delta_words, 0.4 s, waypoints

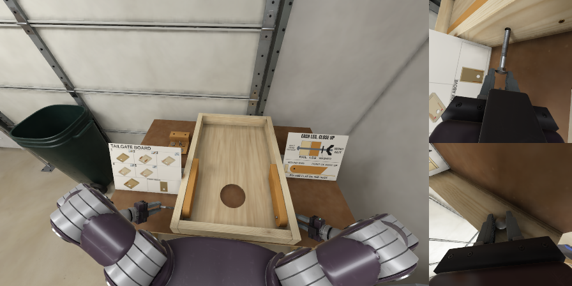R 423 874 284, -56 56 61, -5 71 -70, 26. L -309 876 350, 61 59 52, -7 70 -71, 26. Base. Camera 930, 0 73 69, 100 0 0

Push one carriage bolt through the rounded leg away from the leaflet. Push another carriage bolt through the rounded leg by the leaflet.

R right 0 tipaway 0 close 14 L right 42 up 1 near 5 tipaway 0 close 14
